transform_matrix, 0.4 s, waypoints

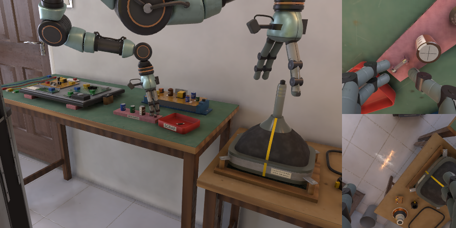R 603 -145 270, 0 0 -100, 0 100 0, 126, tips 0 -75 146, 12 74 147, -12 74 147. L 372 328 40, 16 -13 -98, -4 99 -14, 27, tips 0 22 146, 12 -21 147, -12 -22 147. Base. Camera 264 -701 408, 16 92 -35, 99 -16 2
right matrix: -1.000 -0.001 -0.002 0.603 -0.001 1.000 -0.001 -0.145 0.002 -0.001 -1.000 0.270; gripper: 0.126; thumb: 0.000 -0.075 0.146; index: 0.012 0.074 0.147; middle: -0.012 0.074 0.147
left matrix: -0.986 -0.044 0.163 0.372 -0.066 0.989 -0.131 0.328 -0.156 -0.140 -0.978 0.040; gripper: 0.027; thumb: 0.000 0.022 0.146; index: 0.012 -0.021 0.147; middle: -0.012 -0.022 0.147
base: 0.000 0.000 0.000

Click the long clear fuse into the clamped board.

right matrix: -1.000 -0.001 -0.001 0.603 -0.001 1.000 -0.001 -0.145 0.001 -0.001 -1.000 0.270
left matrix: -0.985 -0.045 0.165 0.373 -0.067 0.989 -0.131 0.328 -0.157 -0.140 -0.978 0.030; thumb: 0.000 0.024 0.147; index: 0.012 -0.022 0.147
